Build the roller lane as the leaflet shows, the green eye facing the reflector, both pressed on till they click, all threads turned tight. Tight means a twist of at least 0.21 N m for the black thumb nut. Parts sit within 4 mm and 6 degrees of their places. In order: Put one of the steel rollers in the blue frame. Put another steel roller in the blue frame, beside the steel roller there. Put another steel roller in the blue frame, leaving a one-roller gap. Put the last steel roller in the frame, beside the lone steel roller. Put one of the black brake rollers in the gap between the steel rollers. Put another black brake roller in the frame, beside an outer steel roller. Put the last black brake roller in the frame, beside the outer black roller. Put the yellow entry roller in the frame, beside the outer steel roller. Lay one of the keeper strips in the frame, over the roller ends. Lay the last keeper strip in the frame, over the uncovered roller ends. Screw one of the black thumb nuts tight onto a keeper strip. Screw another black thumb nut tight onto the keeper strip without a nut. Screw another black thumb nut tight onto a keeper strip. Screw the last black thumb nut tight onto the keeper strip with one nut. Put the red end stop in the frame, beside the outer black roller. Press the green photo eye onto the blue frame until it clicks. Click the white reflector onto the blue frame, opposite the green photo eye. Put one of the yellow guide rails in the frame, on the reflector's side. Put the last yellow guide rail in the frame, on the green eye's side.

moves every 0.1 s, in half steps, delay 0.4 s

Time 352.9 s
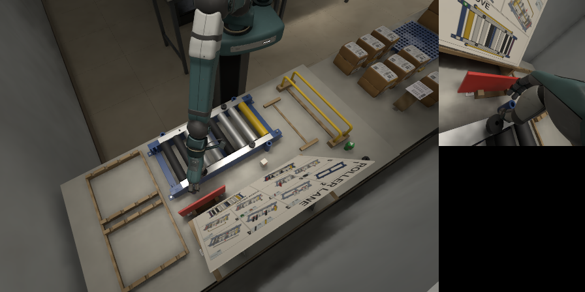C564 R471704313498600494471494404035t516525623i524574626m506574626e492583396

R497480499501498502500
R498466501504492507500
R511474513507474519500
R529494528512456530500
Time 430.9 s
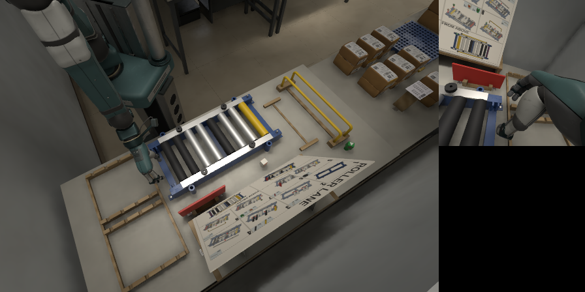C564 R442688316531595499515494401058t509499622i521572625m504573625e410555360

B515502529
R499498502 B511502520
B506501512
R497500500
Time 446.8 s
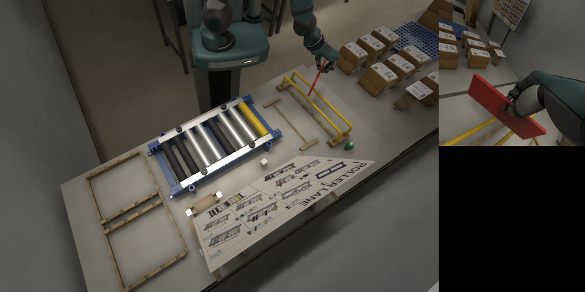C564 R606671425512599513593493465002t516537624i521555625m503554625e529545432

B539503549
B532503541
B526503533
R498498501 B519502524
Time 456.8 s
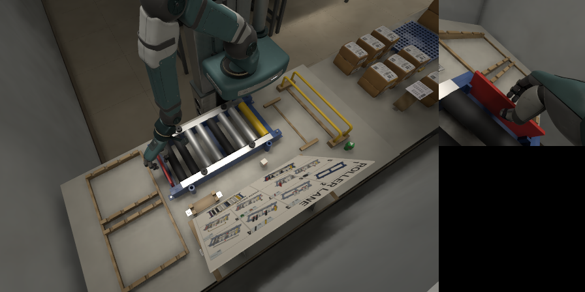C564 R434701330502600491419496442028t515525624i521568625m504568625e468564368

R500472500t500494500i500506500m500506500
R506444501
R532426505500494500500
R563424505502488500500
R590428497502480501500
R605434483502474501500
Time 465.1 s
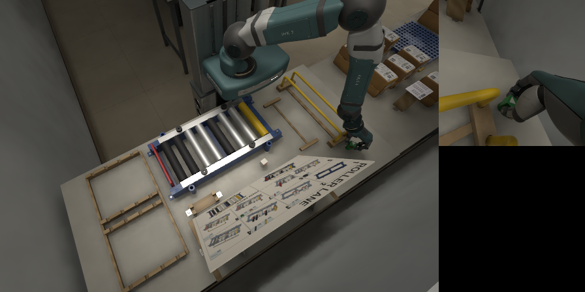C564 R638710353499600499591500459022t516530624i521567625m504566626e577577378

R535460440500508500500
R520476462
hold
hold
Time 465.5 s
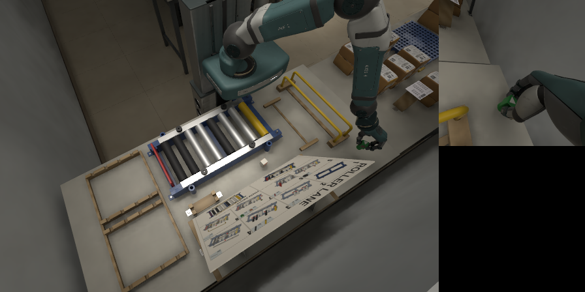C564 R643698344499600499589500455022t516530624i521567625m504566626e573572377

hold
hold
hold
B495500497
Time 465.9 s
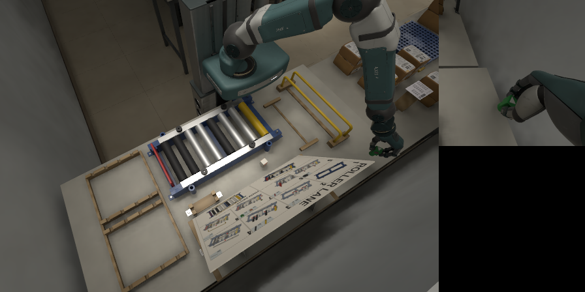C564 R647694338499600499588500453022t516530624i521567625m504566626e572572375

B487500492
B477500485
B468501479
R498498501 B460501474
B452501470
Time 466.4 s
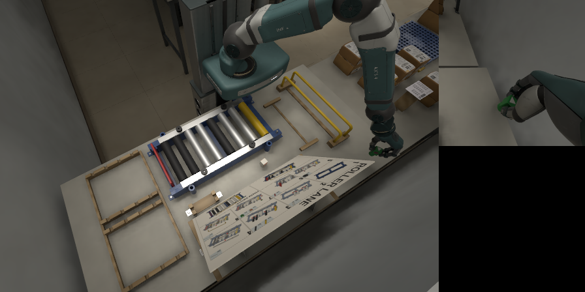C564 R646695338499600499588500453022t516530624i521567625m504566626e571572377

R498498501 B445502466
B439502460
B434503458
B431503457
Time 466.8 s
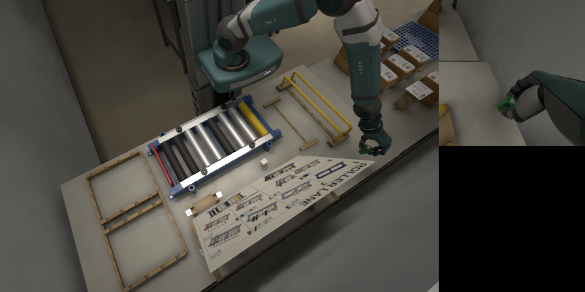C564 R634694341499600499585500447022t516530624i521567625m504566626e560572386

B428503455
B427503455
B427503454
B429503455
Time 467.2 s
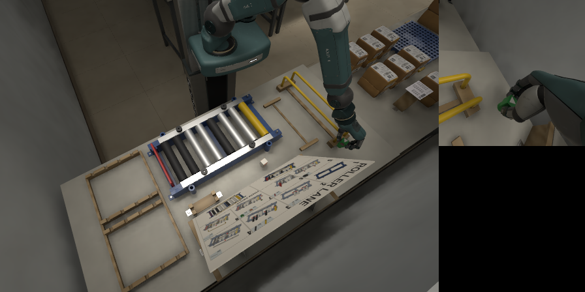C564 R611694350499600499578500437022t516530624i521567625m504566626e543572403

B432503457
B437503460
B442502464
B447502468
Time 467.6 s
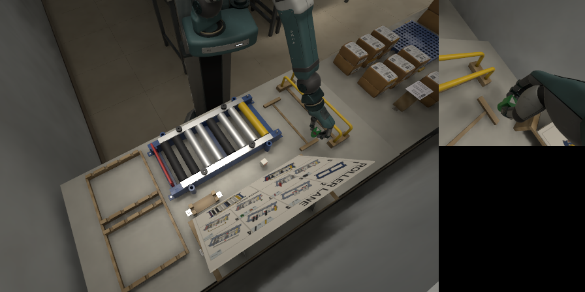C564 R587694364499600499569500428022t516530624i521567625m504566626e527572426

B454501472
B463501477
B472501483
R503502497 B481501487
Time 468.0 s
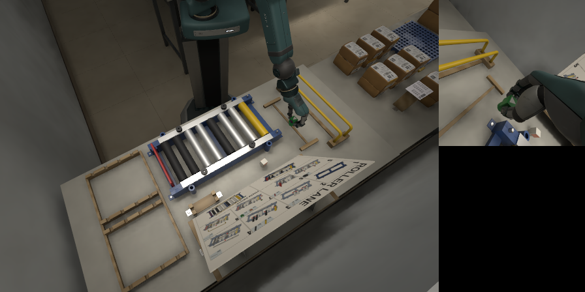C564 R568694378499600499560500420022t516530624i521567625m504566626e516572445

B491501494
hold
hold
R499500499
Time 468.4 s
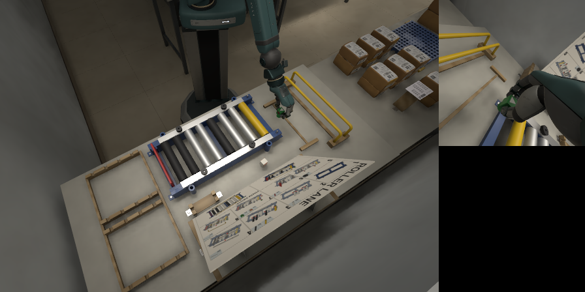C564 R558694387499600499555500416022t516530624i521567625m504566626e511572456

hold
hold
hold
hold
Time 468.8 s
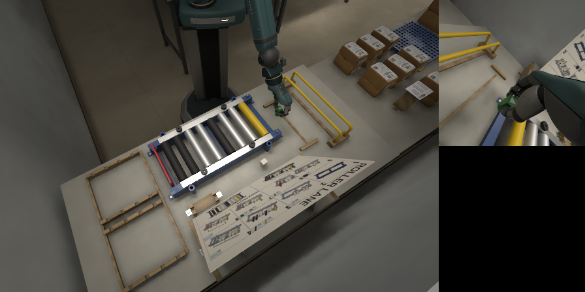C564 R558694387499600499555500416022t516530624i521567625m504566626e511572457

hold
R498496480500502500500 B500500500
R496492457497504500500
R494488435497504500500
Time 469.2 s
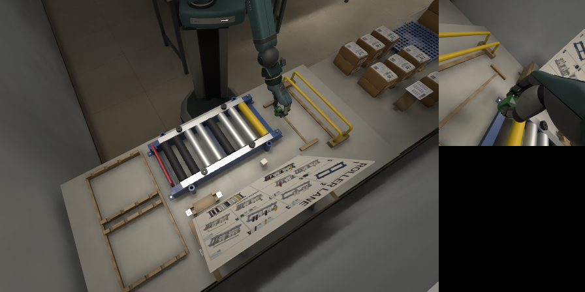C564 R558694387499600499555500416022t516530624i521567625m504566626e511572456

R492486426494504500500
R493494433496504498500
R495506450497504500500
R497514470
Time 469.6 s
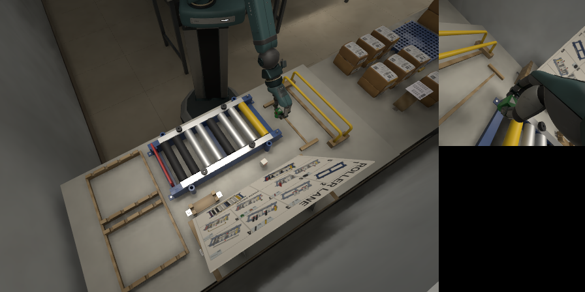C564 R558693382499600498553499415022t516530624i521567625m504566626e510575454

R498514489
R499508499
hold
hold
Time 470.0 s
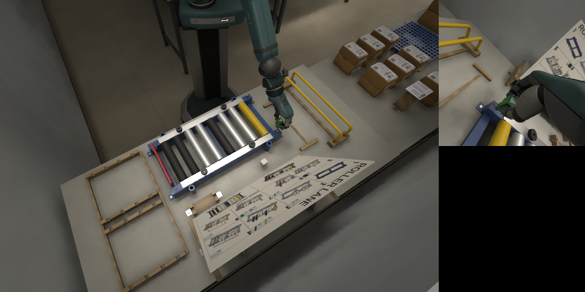C564 R557693369499600496551498414022t516530624i521567625m504566626e509580450

hold
R501514499501504499500
R503526497503506497500
R503526497
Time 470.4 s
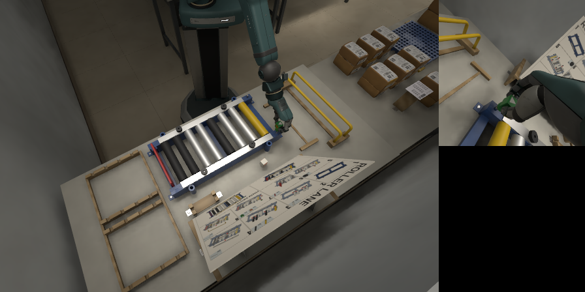C564 R556694369499600496551497414022t516530624i521567625m504566626e509581449

R501518499
hold
hold
hold
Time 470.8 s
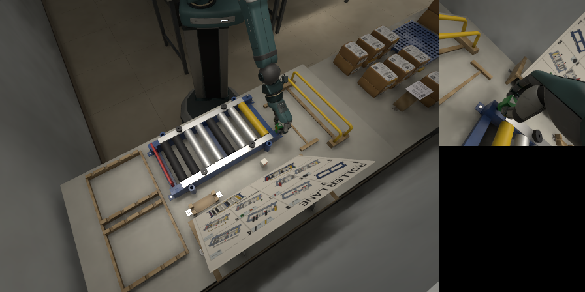C564 R557698368500600498549498413022t516530624i521567625m504566626e510584448

R500506500
R500512500
R500510500
R499504501
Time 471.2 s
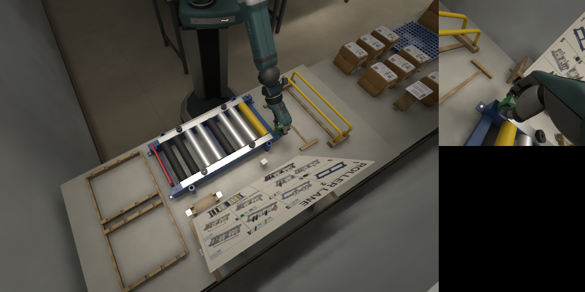C564 R557699368500600498549498413022t516530624i521567625m504566626e510585447

R499504501
hold
R500502500500500500500
hold
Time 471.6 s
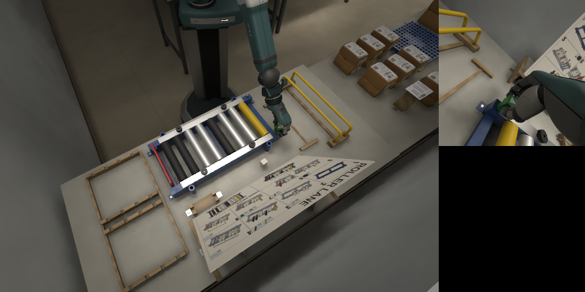C564 R557701368500600497549498413022t516530624i521567625m504566626e511586447

Rt501507498i500496499m500497499
Rt500503500i500499500m500499500
Rt500499500i500501500m500501500
Rt500497500i500503500m500503500
Rt500495500i500505500m500505500
Rt500491500i500508500m500508500
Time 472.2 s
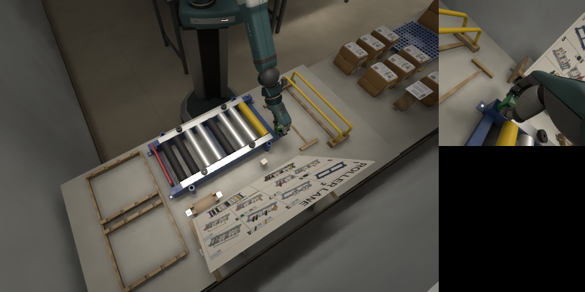C564 R557701368500600497549498413023t516529624i521567625m504566626e511586447

R500500500i500504500m500506500
Rt499496500
hold
hold
hold
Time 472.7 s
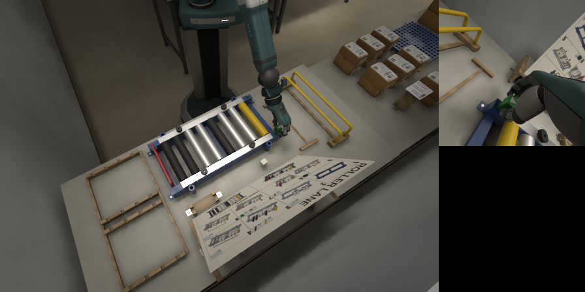C564 R557701368500600497549498413037t516522624i521574625m504573626e511586447

hold
R499500499503500500500
R495496491510504505500
R488494481519506509500
R482494465522508509500
R481494455519508509500
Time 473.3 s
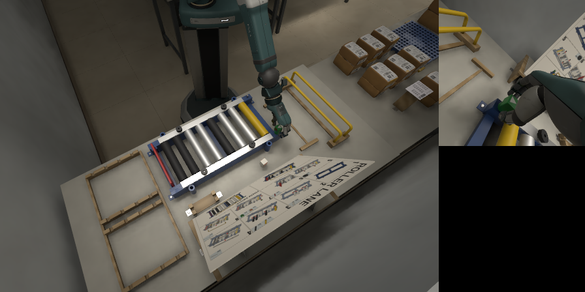C564 R557701368500600498549498413040t515520624i521574625m504575626e511586447

R492496461513506505500
R505498479504502502500
R508500500500498500500
R506498516
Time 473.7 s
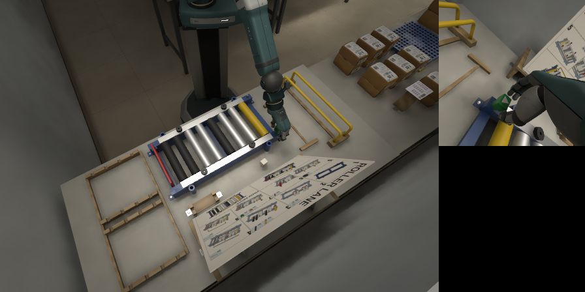C564 R554700363494599512544514411040t515520624i521574625m504575626e510591443

R506498521
R510500523500496500500
R516500520
R519500518500496500500
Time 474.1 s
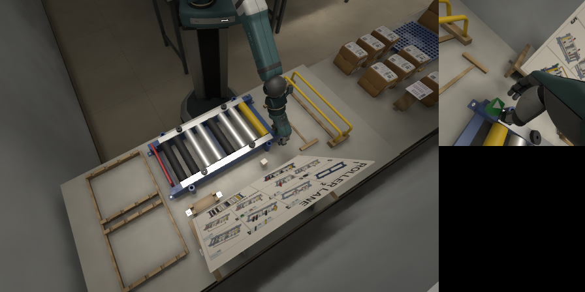C564 R555700361493599514544516411040t515520624i521574625m504575626e510593443

R522500512500496500500
R522500509500496500500
R516500512499496499500
R505500514496496498500
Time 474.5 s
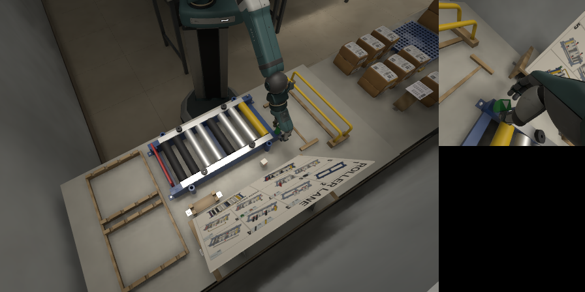C564 R558700366493599514546516412040t515520624i521574625m504575626e512591445

R491502511487496495500
R480504502479498492500
R480502499482500492500
R486502499487500495500
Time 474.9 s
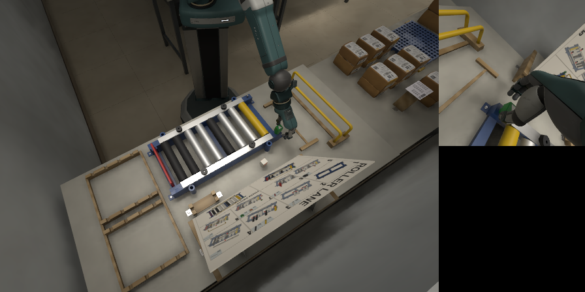C564 R561700368493599512548514414040t515520624i521574625m504575626e513590446

R494502500493498498500
R497500500
R497500500499500499500
hold
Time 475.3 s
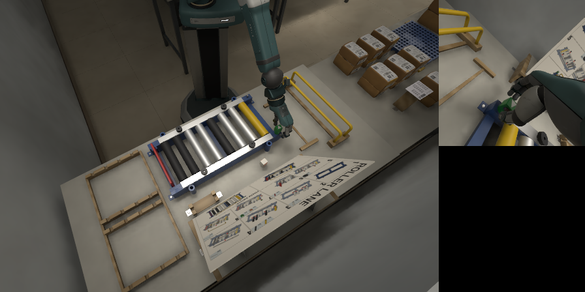C564 R558701368498600501550502413040t515520624i521574625m504575626e511586447

R500500500
hold
hold
hold
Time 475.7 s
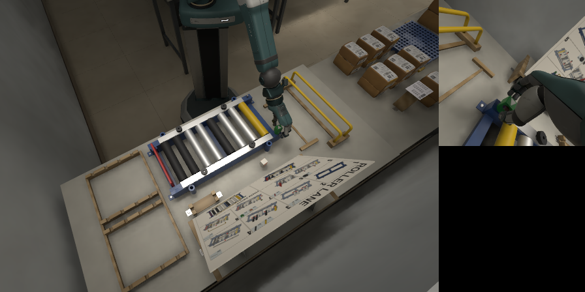C564 R557701368498600498550500413040t515520624i521574625m504575626e511586447

R499500499502506496500
R499500499505512493500
R497500500505516490500
R497500500505518487500
R497500500505518487500
R499500499505514490500
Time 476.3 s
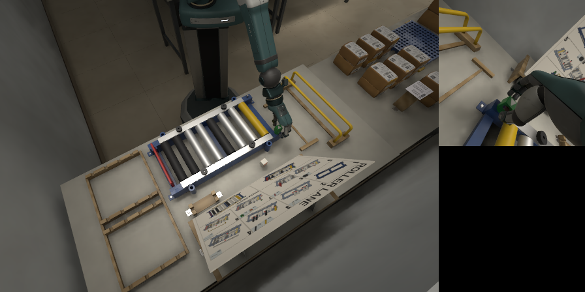C564 R557701368500600499547499412040t515520624i521574625m504575626e511586447

R499500499503510494500
R499500499502506496500
hold
hold
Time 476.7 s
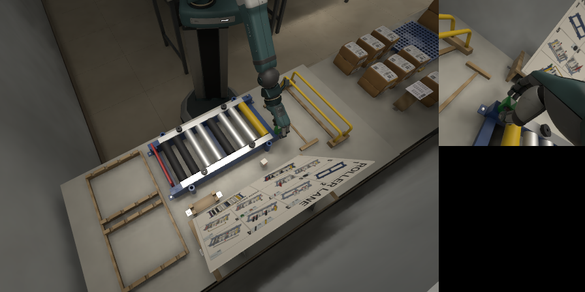C564 R557701368508600503536499407040t515520624i521574625m504575626e510586446

Rt500506500i500496500m500494500
hold
Rt500506500i500496500m500494500
Rt500505500i500496500m500494499
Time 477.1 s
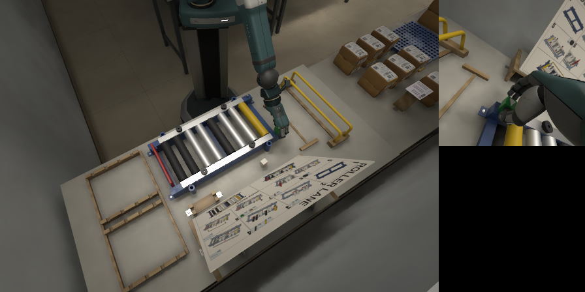C564 R557701367511599503533500406040t515520624i521574625m504575626e510586446

Rt500504500i500496500m500494500
Rt500504500i500496500m500494500
Rt500499500i500496500m500495500
Ri500496500m500494500
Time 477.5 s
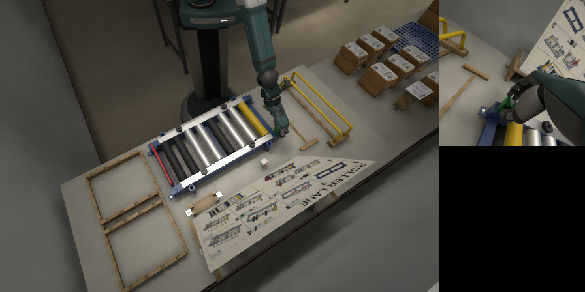C564 R557701367511599503533500406027t515527624i521569625m504567626e510586446

Ri500496500m500500499
Ri500495500
Ri500495500
Rt500503500i499500500m500499500
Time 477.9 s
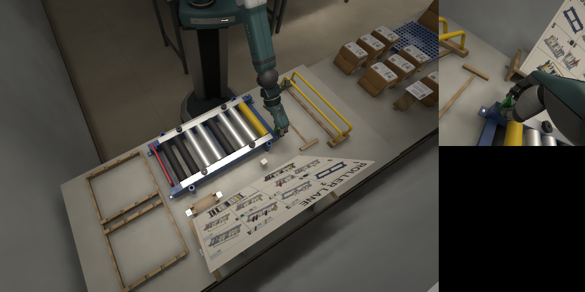C564 R557701367511599503533500406021t515527625i521564625m504561626e510586446

Rt500508499i499498499m500498500
Rt501511497i499496498m500497499
Rt501511497i500493498m501496499
hold
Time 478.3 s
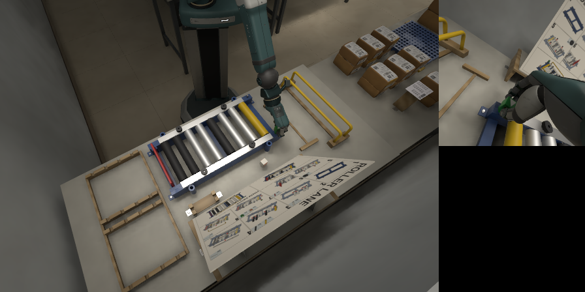C564 R557701367511599503533499406021t515526625i521561626m504562625e510586446

Rt501510498i500492498m500495499
hold
hold
hold
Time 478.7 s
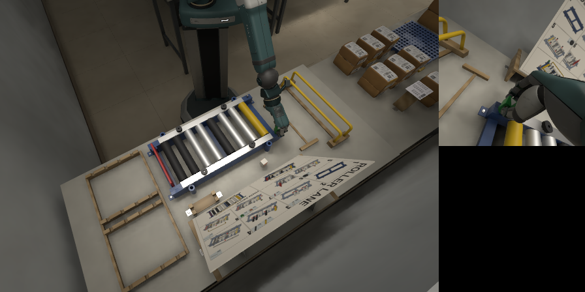C564 R557701367511599503533500406018t515529624i521561625m504561625e510586446

Rt501511497
Ri500494498
hold
hold
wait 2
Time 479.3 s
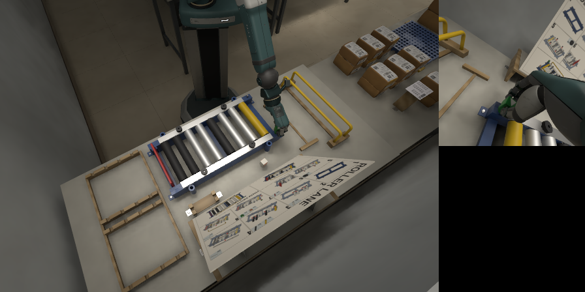C564 R557701367511599503533499406017t515528625i521561625m504560625e510586446

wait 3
R500500500500496503500
R501500501498490507500
R501500501494482511500
R501500501494480514500
R501500501495482513500
R501500501495486510500
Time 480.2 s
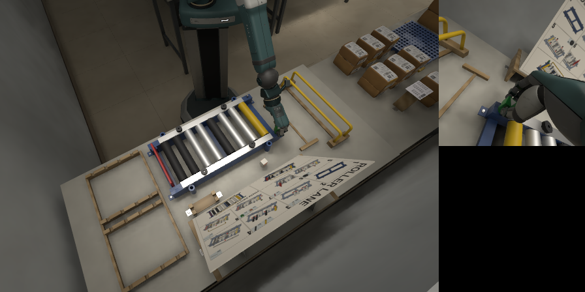C564 R557701367509600503535500406017t515528624i522561625m504560626e510586446

R501498501497490506500
R500498500498494504500
hold
R499500501
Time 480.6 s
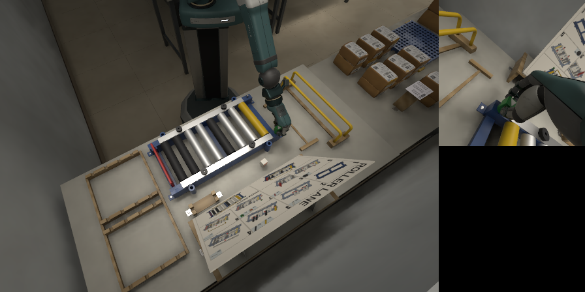C564 R557701368500600500547500412017t516528624i522561625m504561626e511586447

hold
hold
hold
Rt500513497i499492498m501495498
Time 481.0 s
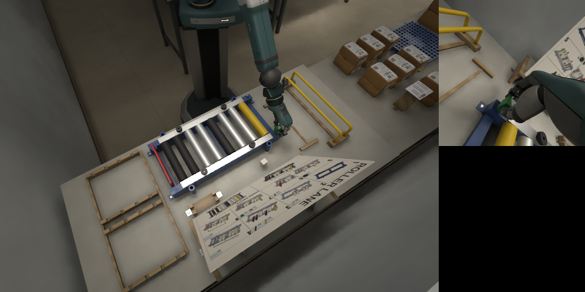C564 R557701368498600499550500413017t516528624i522561625m504561626e511586447

Rt502525492i499485494m501491496
Rt503534485i498478490m501487494
Rt503534486
hold
Ri503477491
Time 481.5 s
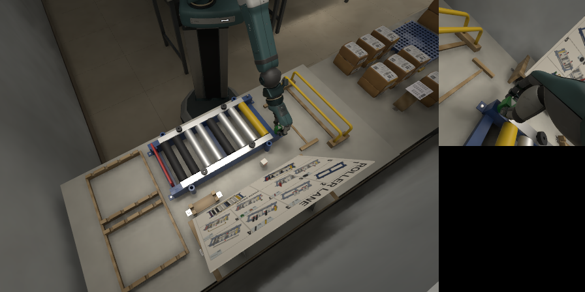C564 R557701368498600499550500413017t516529624i521561626m504561626e511586447

Rm500490495
hold
Rt503533486i503477490
Rt502533485i503482493
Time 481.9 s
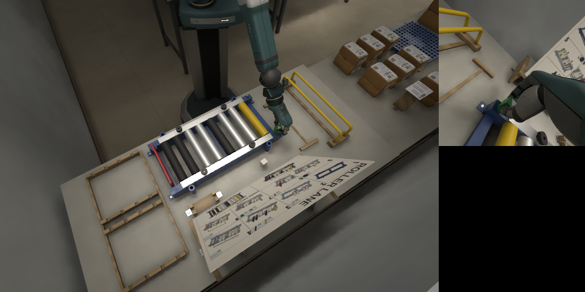C564 R558701368498600499550500413015t517530624i516561625m504559625e511586447

Rt500533485
Rt498532486
Rt497532486
Ri501480492m502488495
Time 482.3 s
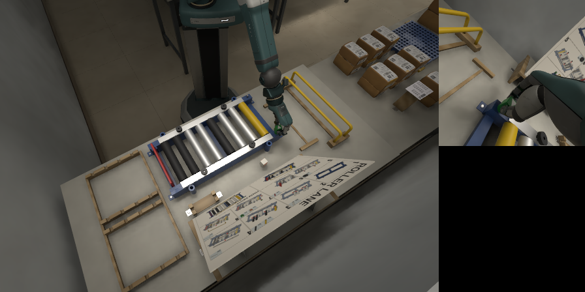C564 R558701368498600499550500413015t518530624i516561625m503558625e511586447

hold
hold
hold
R499500499
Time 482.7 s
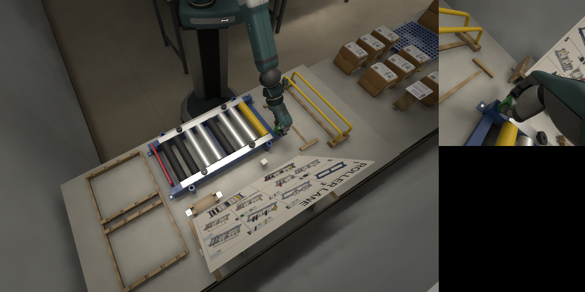C564 R557701368498600499550500413015t516531624i519563626m503561626e511586447

hold
hold
R499500499497494503500
R500500500495490507500
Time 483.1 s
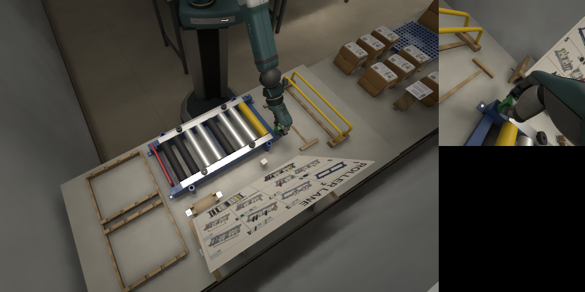C564 R557701368498600499550500413016t514531624i519562626m505562626e511586447

R500500500495488507500
R500500500495488507500
R497500500497490506500
R497500500498494504500
